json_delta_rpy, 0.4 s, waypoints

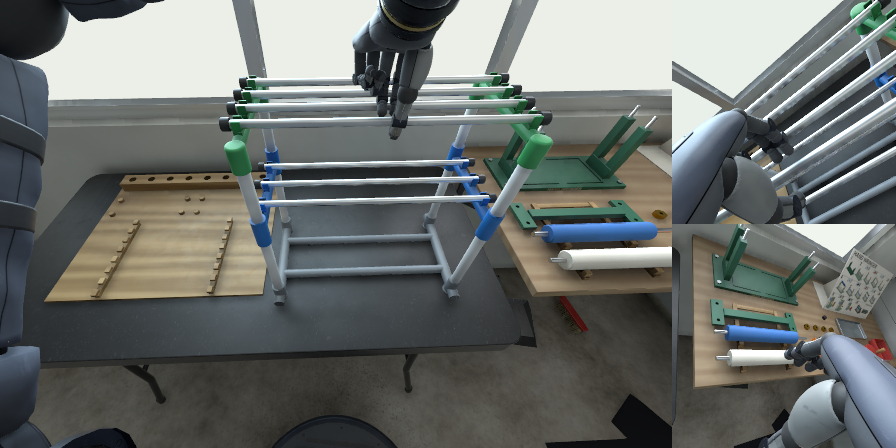R 380 -440 343, 0 0 -100, 88 -48 0, 96, tips 15 -12 123, 21 106 124, 4 106 125, -13 107 122, -28 104 102. L 485 -32 423, 0 2 -100, -99 -14 0, 39, tips 15 -20 124, 24 -74 125, 6 -73 125, -10 -40 65, -21 -39 59. Base. Head 6 49. Camera 127 7 610, 66 6 -75, 10 -100 0

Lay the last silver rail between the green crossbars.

{"right": {"position": {"x": 0.6, "y": 0.1, "z": -0.2}}, "left": {"position": {"x": 1.2, "y": 0.3, "z": 8.4}, "rotation": {"roll": 0.0, "pitch": 0.2, "yaw": 0.0}, "grip": 0.43, "thumb": {"thumb_x": 0.1, "thumb_y": 0.0, "thumb_z": 0.0}, "index": {"index_x": -0.1, "index_y": 0.7, "index_z": -0.1}, "middle": {"middle_x": 0.1, "middle_y": -3.9, "middle_z": 1.1}, "ring": {"ring_x": 0.0, "ring_y": 0.0, "ring_z": 0.1}, "little": {"little_x": 0.1, "little_y": 0.4, "little_z": 0.4}}, "head": {"pan": 0.1, "tilt": 0.0}}
